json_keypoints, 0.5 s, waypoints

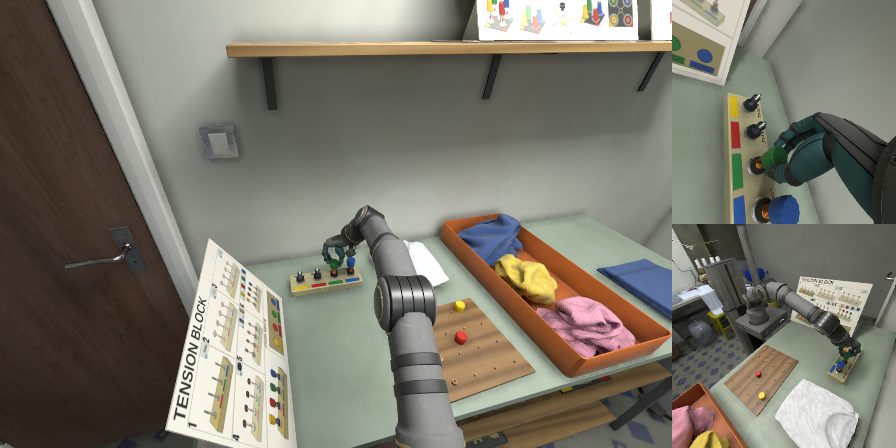R 669 -38 892, 0 0 -100, 77 64 0, 21, tips 13 22 105, 20 56 105, 5 56 105. Base. Camera 25 134 1482, 80 -22 -56, -27 -96 0
{"arm": {"points": [669.4, -38.0, 1012.1, 653.7, -51.4, 892.2, 685.3, -24.9, 892.1], "thumb": [12.6, 21.8, 104.6], "index": [20.2, 55.6, 105.0], "middle": [5.4, 55.8, 104.9]}, "base": [0.0, 0.0, 0.000]}

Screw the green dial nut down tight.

{"arm": {"points": [669.5, -38.2, 1011.6, 655.9, -34.7, 891.7, 681.3, -41.3, 891.5], "thumb": [14.7, 38.9, 99.6], "index": [19.0, 49.4, 103.2], "middle": [5.5, 48.8, 102.0]}, "base": [0.0, 0.1, 0.000]}
